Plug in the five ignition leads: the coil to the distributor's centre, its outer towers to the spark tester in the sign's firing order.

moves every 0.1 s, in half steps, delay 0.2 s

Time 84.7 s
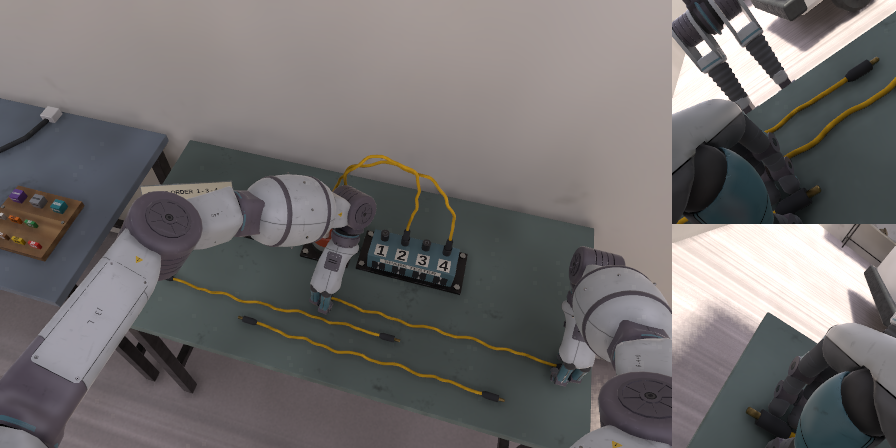C555 R622782353500600500467500405021t522538653i534578655m509579655e596671292 L489783397500600500531500595020t522462653i534422655m509421654e425673368

R503500501 Li500500499
R501504502 L500504500t499501501
hold
Li500499500
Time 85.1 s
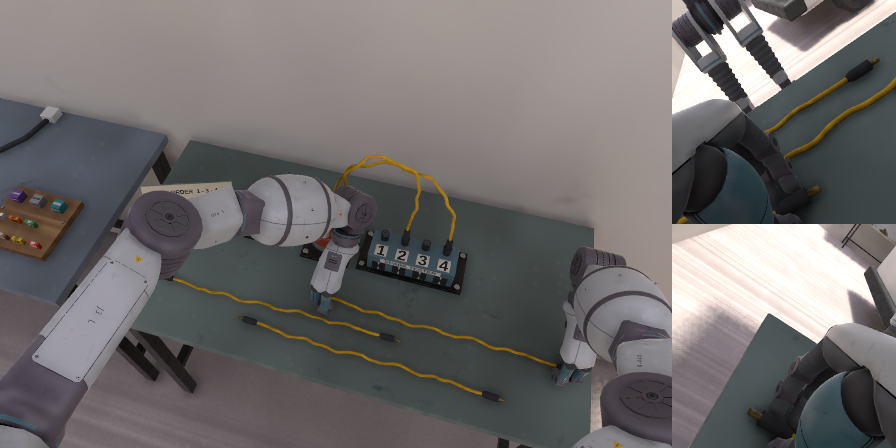C555 R622782353499600500468500405021t521538653i534578655m509579655e596671292 L489783397500600500531500595020t522462653i534422654m509421654e424673368

hold
hold
Rt500504500i500496500m500496500 Lt500496500i500502501m500503500
Rt500505500i500494500m500495500 Lt500495500i500503501m500505500
Rt500505500i500499500m500495500 Lt500494500i500504500
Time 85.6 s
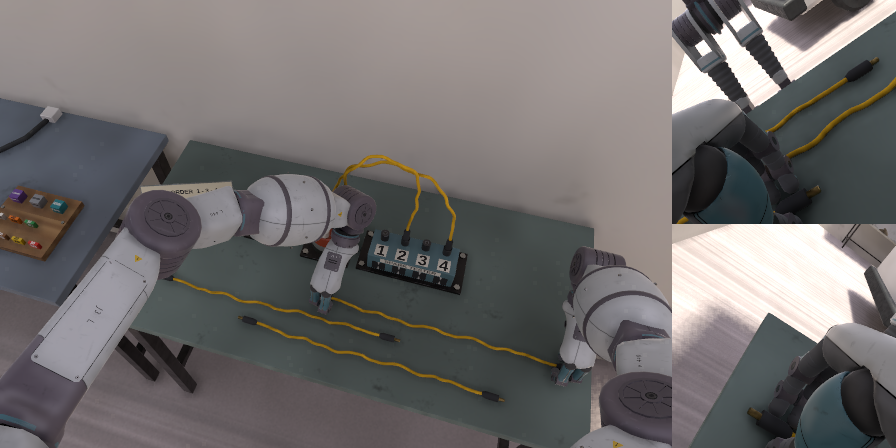C555 R622782353500600500468500405020t521538653i534578655m509579655e596671292 L489782397500600501531499595020t521462653i534422654m509421654e424673368

Rt500506500m500495500 Lt500493500i500506500m500505500
Rt500506500m500495500 Lt500493499i500506500m500505500
Rt500507500m500495500 Lt500492499i500505500m500505500
Rt500508499m500500499 Lt500496499i500500499m500502500
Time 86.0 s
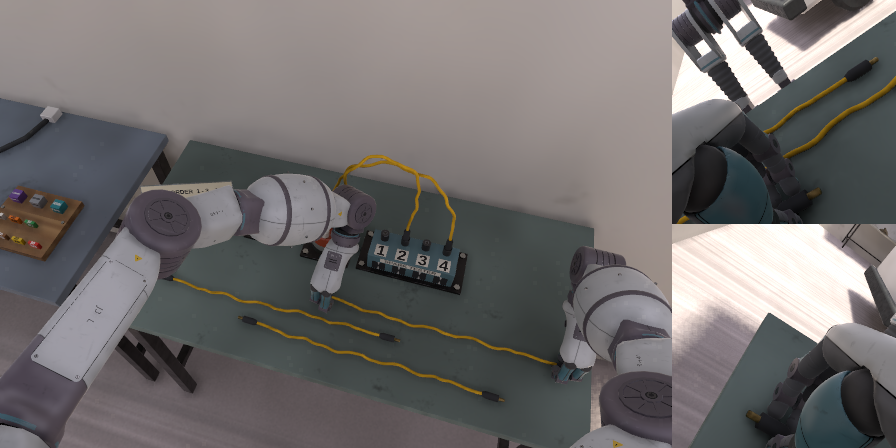C555 R622782354500600500468500405014t521540654i534576655m509573655e596671292 L489782397500600501531499595013t521459654i534425655m509426654e424672368

Rt500509497i499496499m500497498 Lt501486496i499506498m499504498
Rt501519494i499491498m499492497 Lt502476492i498510496m499507496
Rt503526490i498487496m499486495 Lt503469488i497514495m499511494
Rt503528489i498487496m499486494 Li497514495
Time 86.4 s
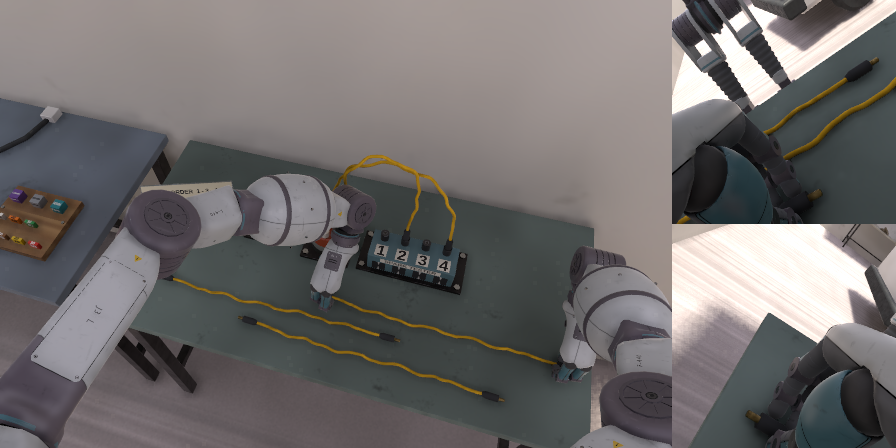C555 R622782354500600500468500405011t521543654i534576655m509572655e596671292 L489782397500600501531499595010t521459655i534427655m509429655e424672368

Rt503528489
hold
hold
hold
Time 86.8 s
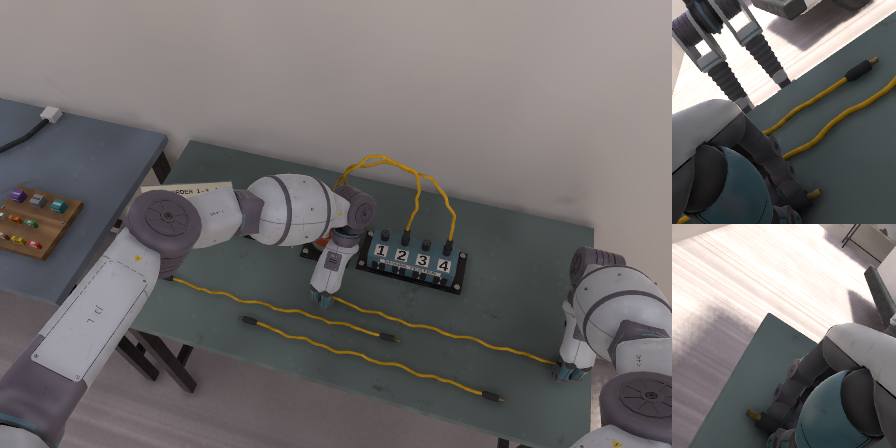C555 R622782354499600500468500405007t522545653i533574655m510571655e596671292 L489782397500600501531499595007t521456654i534428655m510430654e424673368

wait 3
R499472498500500500500 L501472497
R499440498505500502500e529448475 L501438497501500496500
R502424499516502509500e545434448 L501422502507500483500
R497434492527502516500 L496434495510500473500
R493452487532502518500 L492454490509498467500
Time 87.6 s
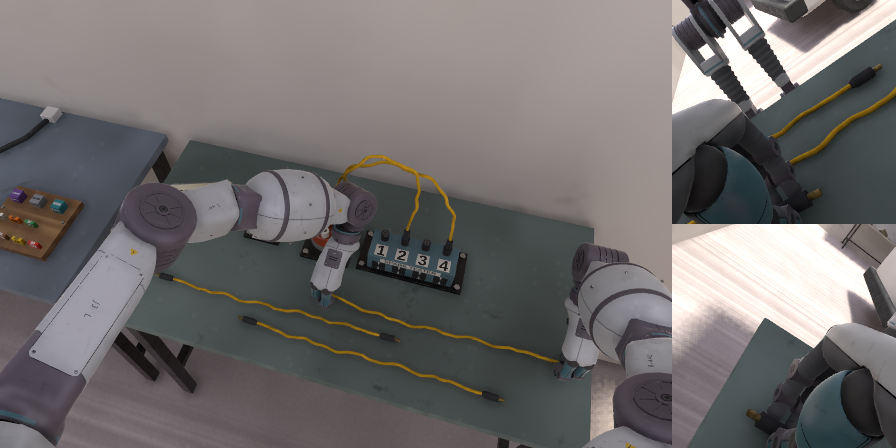C555 R622776354499600502468501405007t522545653i534574655m510571655e599665289 L490776397501600501531499595007t521456654i534428655m510429654e421668370

R492450496535504520500 L495448498511496464500
R485456499533506520500 L486454503511494464500
R477468500533508522500 L477466502509494467500
R467470508533510522500 L470470506509494465500e390488488
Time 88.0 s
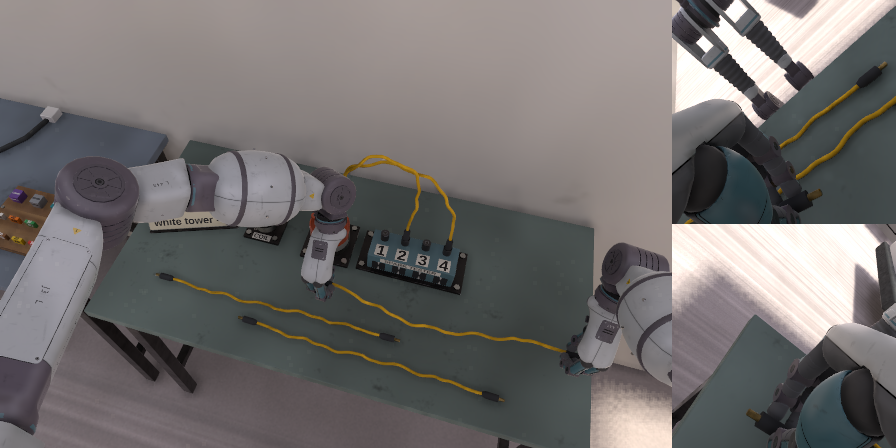C555 R621763354488596524465518408007t522545653i534574655m510571655e610656271 L490763397523597510528484595007t521456654i534428655m510429654e400657373

R458472513533510520500 L465472510511492464500
R449476518533510520500 L459476515511492464500
R443480525531512521500 L454480519509490465500
R436476534531514523500 L448476527509488467500
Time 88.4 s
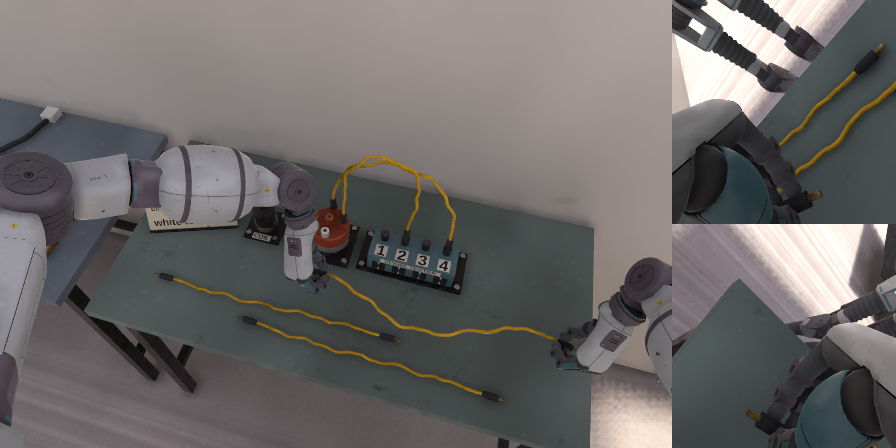C555 R614756357478585547456534417007t522545653i533574655m510571655e616654255 L485756399545587519517470594007t521456653i534428655m510429655e377654372

R429474540531514523500 L446474532508488468500
R426474541531516521500e504506471 L444476535508488468500
R419474548529518522500e503508480 L443476537507486466500
R416474551527518522500e502512487 L442474540507486466500
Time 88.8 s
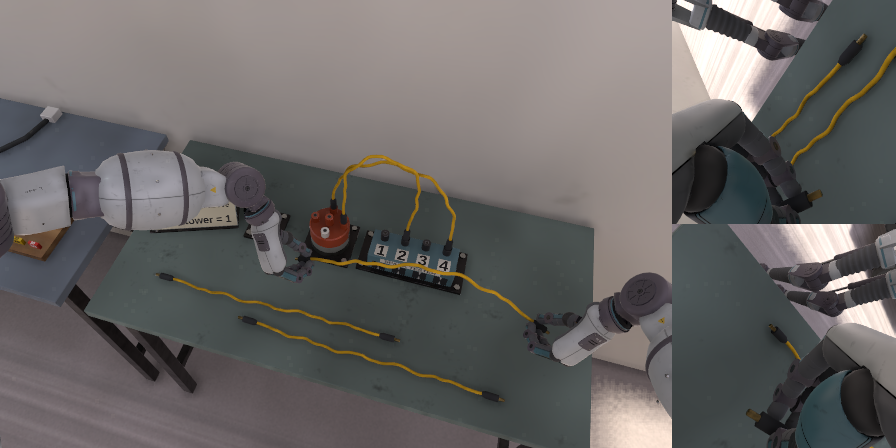C555 R601750364472568567443544431007t522545653i534574655m510571655e618656245 L475749405563572529501461592007t521456653i534428655m510429655e354657364

R410480551527518522500e500520494 L438480541506484468500
R410474558527520522500 L440474545506484468500
R408480556525520523500 L441478542506484468500
R406486557523520524500 L440488540504482469500
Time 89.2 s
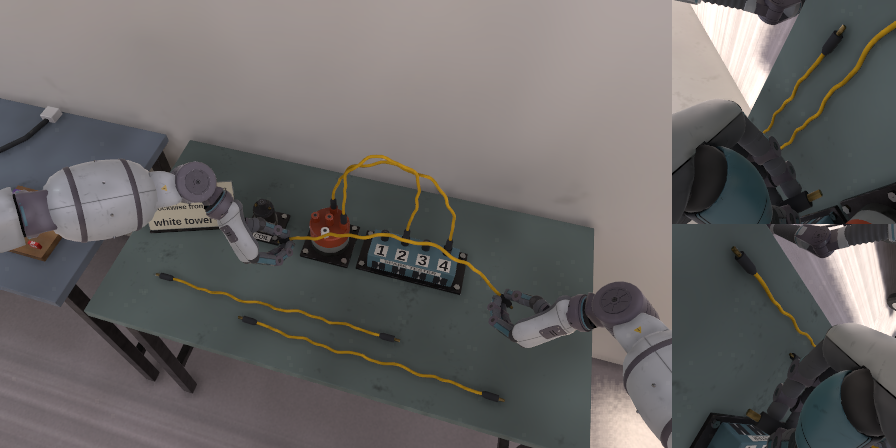C555 R583743376473548583428547450007t522545653i534574655m510571655e618658242 L463743414574553540481459589007t521456653i534428655m510429655e335663354

R404486558523522522500 L443488542504482469500
R401490556523522522500 L446492540502482470500
R399496555521522522500 L451498536502480470500
R398502553519522523500 L462502531501480472500
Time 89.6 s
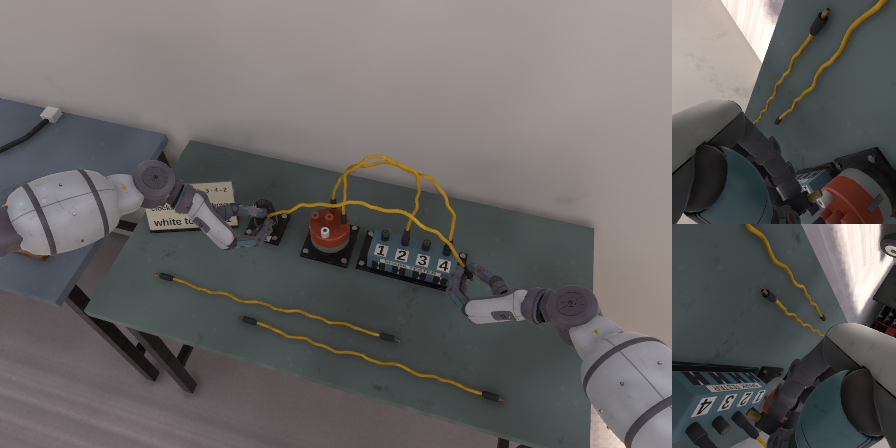C555 R564738389481530594414542470007t522545653i534574655m510571655e617665245 L450738424578535552461463584007t521456653i534428655m510429655e324671344

R395504550518522521500 L473502526501482474500
R393506547516522520500 L483504519499482475500
R391504545514520521500 L490506514498482475500
R388504544514520521500 L494504513498482475500
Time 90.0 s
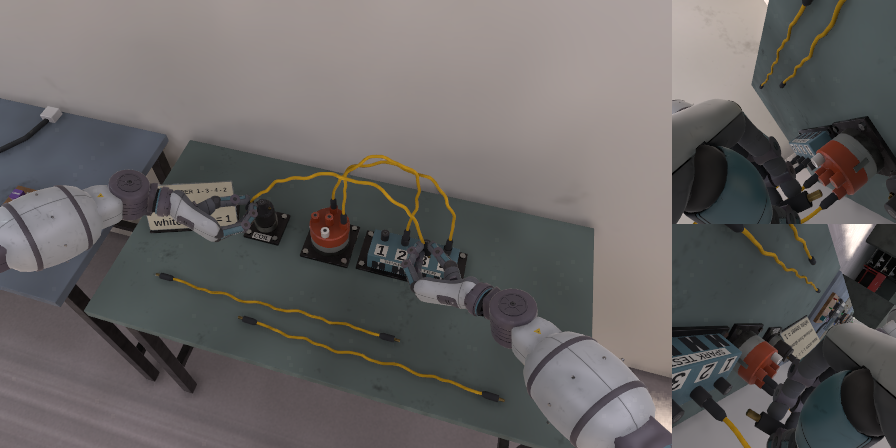C555 R543736402494514599405530490007t522545653i534574655m510571655e612680253 L441736432576519562443472577007t521456653i534428655m510429655e319679337

R387504540514522521500 L497504510498482475500e496538478
R386504538513524523500 L499504504497480473500
R386500538513524523500 L503502503495480474500
R391502541509522520500 L503502509497482480500
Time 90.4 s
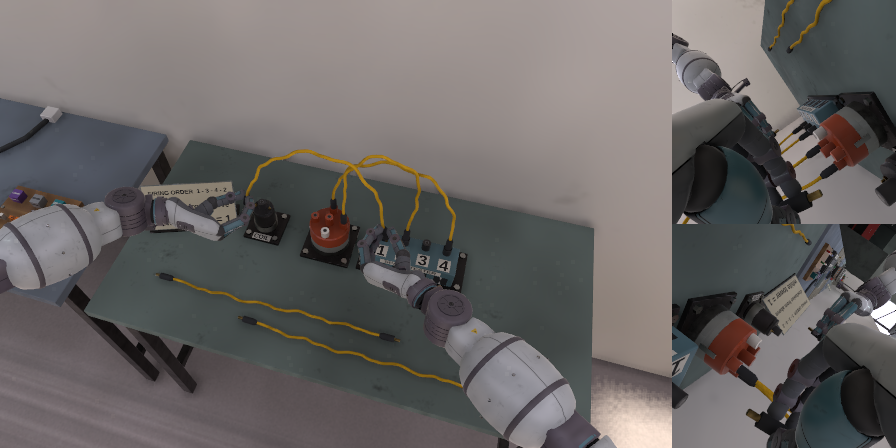C555 R521736411508505600402516507007t522545653i534574655m510571655e599704260 L439737435569508572429486569007t521456653i534428655m510429655e318687332

R400504548507516514500 L506504521497488486500
R418514561505508509500 L517516534499494492500
R438528571 L525530546
R469534562 L525538546
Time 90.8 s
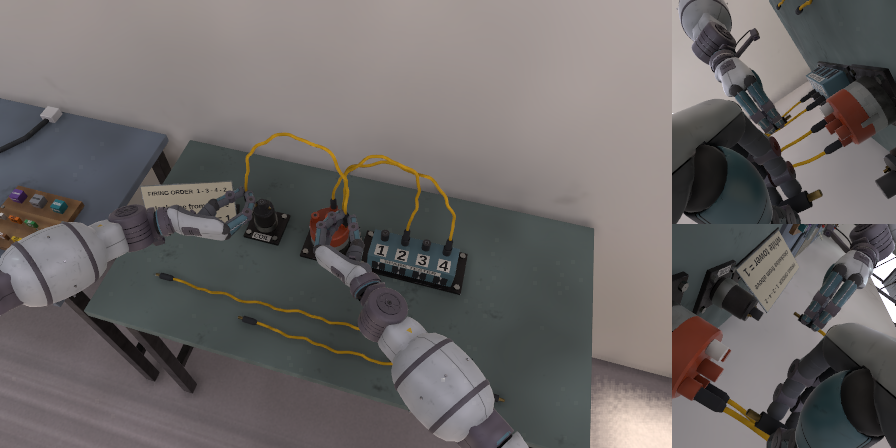C555 R499736421522501598402501522007t522545653i534574655m510571655e576730267 L439737438560501580420499560007t521456653i534428655m510429655e319696329

R492530548 L519534540
R500520523 L509518520
Rt502525491i498489496m498487494 L502506506
Rt502522492i498490497m498489495
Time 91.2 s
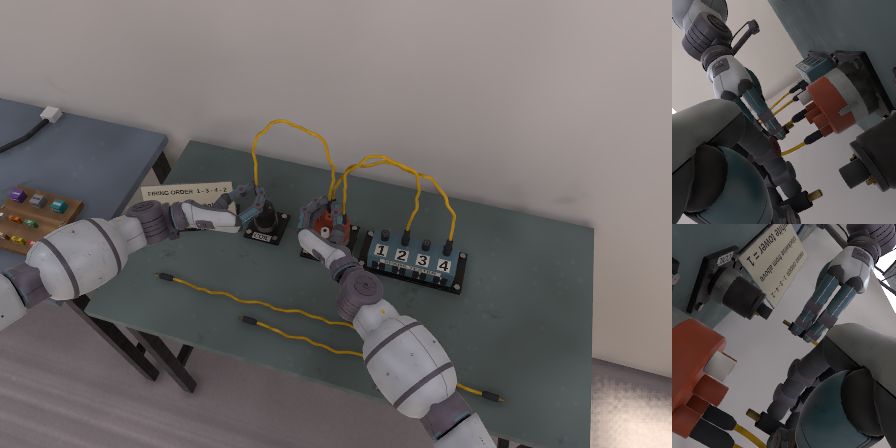C555 R492742434523500597403499523007t522545653i534574655m510571655e562736276 L444744448560500580420500560007t521456653i534428655m510429654e329702334

Rt502520493i499491497m499490495
hold
hold
R501500504
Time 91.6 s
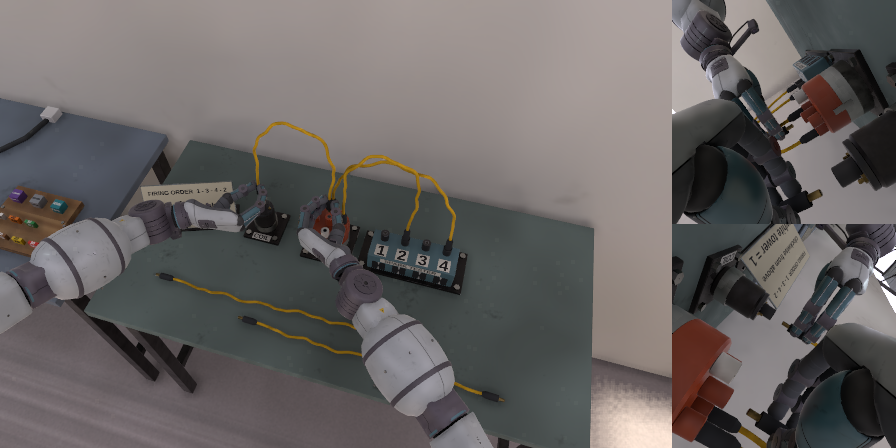C555 R492743434523500597403499523007t522545654i533574655m509571655e561736276 L444744448560500580420500560007t521456653i534428655m510429654e330702335

R501498504
L500500500
hold
hold
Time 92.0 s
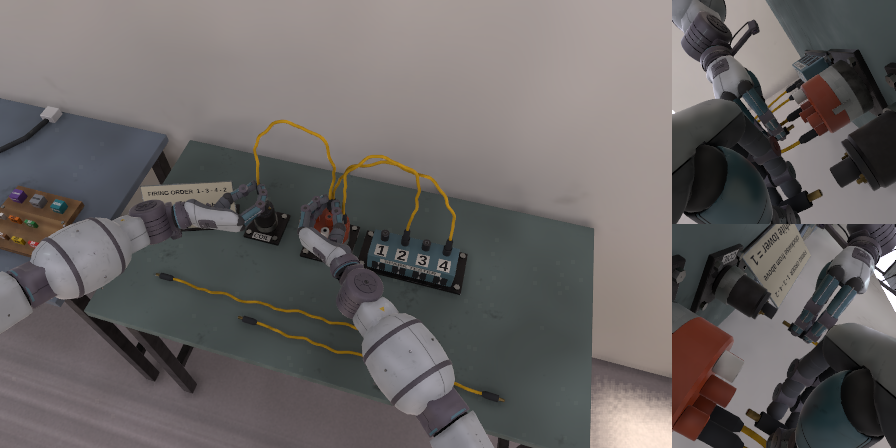C555 R492743435523500597403499523007t522545654i534574655m510571655e561736277 L444745448560500580420500560007t521456653i534428655m510429654e330702335

hold
R500502500 L500500500497500499500
R497512497501500497500 L499508496493500492500
R494522494502500495500 L498516494489500487500
R494522496502500495500 L499520496492500490500
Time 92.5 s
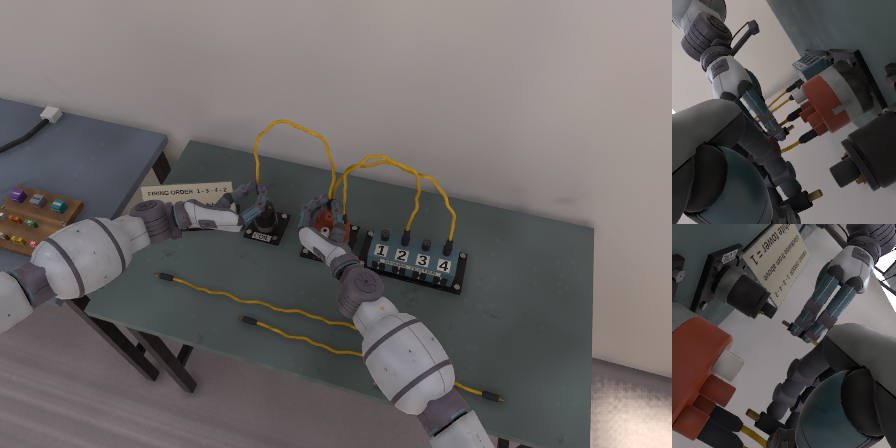C555 R492743435523500597403499523007t522545654i534574655m510571655e561736277 L444745448560500580420501560007t521456653i534428655m510429654e330702335

R497514499 L500510500
L500506500
hold
hold
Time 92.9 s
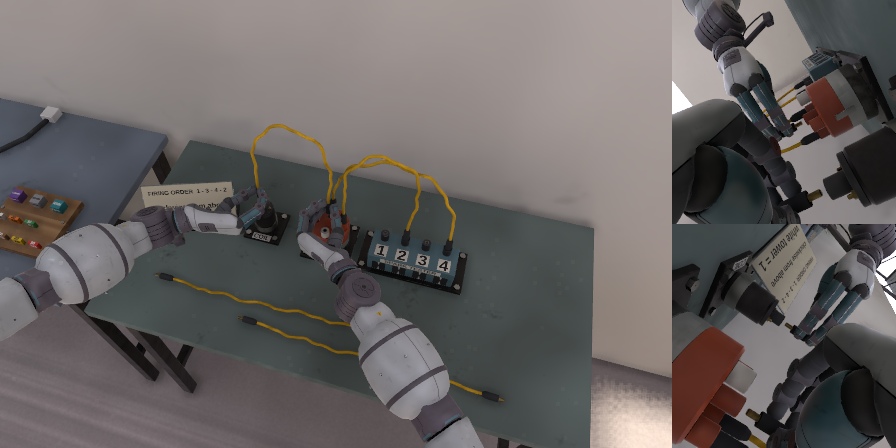C555 R491746434523498597403502523007t522545654i534574655m510571655e558739275 L444748448560501580420509559007t521456653i534428655m510429654e331706334

R500500500
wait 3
R499498498
L499500498
hold
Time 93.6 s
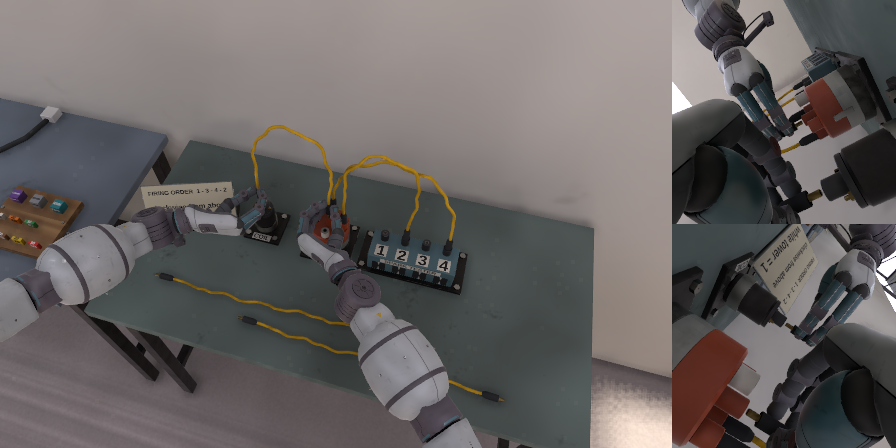C555 R491747434523498597403502523007t522545654i534574655m510571655e558740275 L444748448560501580420509559007t521456653i534428655m510429654e331706334

hold
hold
R501502502 L501502502
R501504502 L501504502
R501508502 L501506502
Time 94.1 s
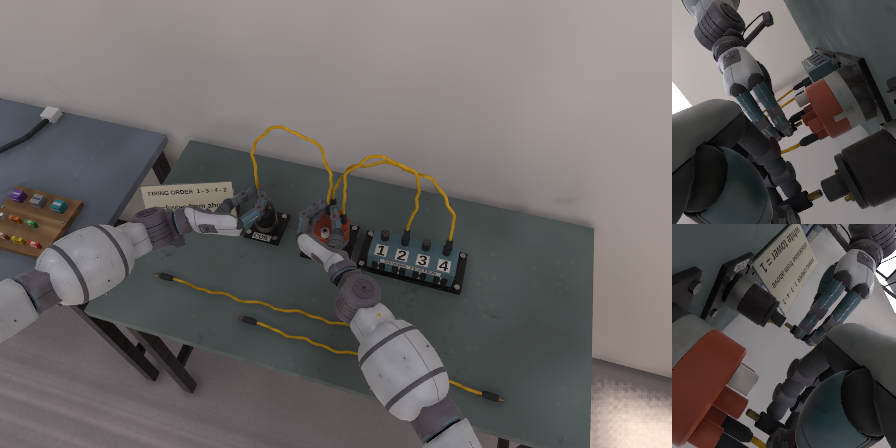C555 R491747434523498597403502523007t522545654i534574655m510571655e558740274 L444748448560501580420509559007t521456653i534428655m510429654e331706334

R500508500500502500500 L500508500
R496508501500512500500 L498508501498508501500
R494508502500518500500t502521493m498489495 L496508501498516501500
R498512501500504500500 L499512503500504500500
